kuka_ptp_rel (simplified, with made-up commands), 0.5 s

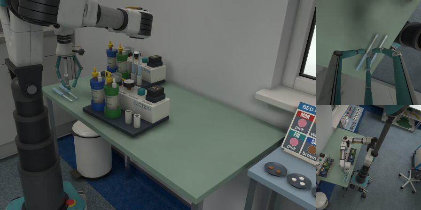R joints 76 -6 -99 105 -107 87 111, 226 185 845, 0 0 -100, -100 -3 0, 26, tips 0 -19 199, 17 10 200, -17 9 199. Torso joints 381. Base. Camera -241 -1096 1394, 55 72 -44, 80 -59 3

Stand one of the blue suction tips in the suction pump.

PTP_REL {A1 -2.07, A2 0.28, A3 -2.49, A4 -1.23, A5 -2.52, A6 -1.98, A7 -0.52}
GRIP(26.1)
